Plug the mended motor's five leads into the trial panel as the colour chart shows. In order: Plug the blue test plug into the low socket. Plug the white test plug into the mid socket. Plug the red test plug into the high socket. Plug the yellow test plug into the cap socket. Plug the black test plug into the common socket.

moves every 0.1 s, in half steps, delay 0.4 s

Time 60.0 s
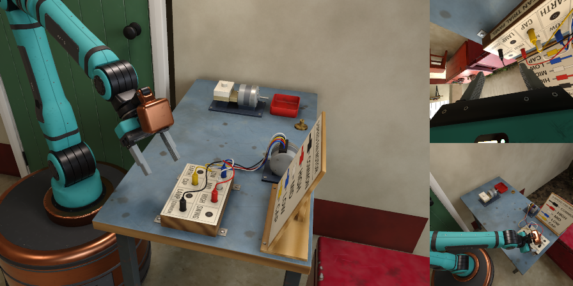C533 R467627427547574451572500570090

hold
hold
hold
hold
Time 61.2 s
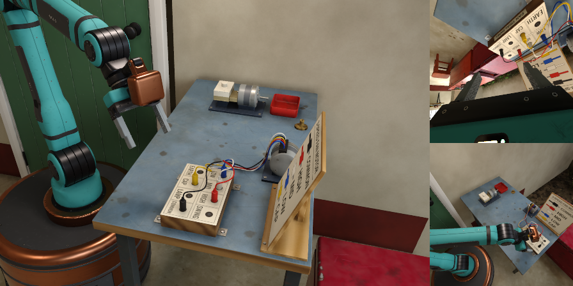C533 R462619432543578455572500570090

done
